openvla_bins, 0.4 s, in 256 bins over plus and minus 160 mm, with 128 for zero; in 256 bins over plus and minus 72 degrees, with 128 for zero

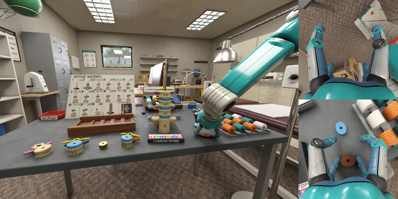R 244 125 492, 20 60 78, 51 61 -60, 68, tips 0 -43 123, 43 0 123, 0 39 123, -40 0 122. L -358 -68 31, 0 98 19, 89 -9 44, 126, tips 0 73 123, 73 0 123, 0 -73 123, -73 0 123. Base. Head -27 11. Camera 247, 0 -98 -19

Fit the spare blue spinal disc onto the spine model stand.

129 102 123 128 128 128 153 128 128 128 128 128 128 128 129 128 127 128 129 128 128 128 128 128 128 255 128 128 128 128 128 128 128 128 128 128 128 128 128 128 128 128 128
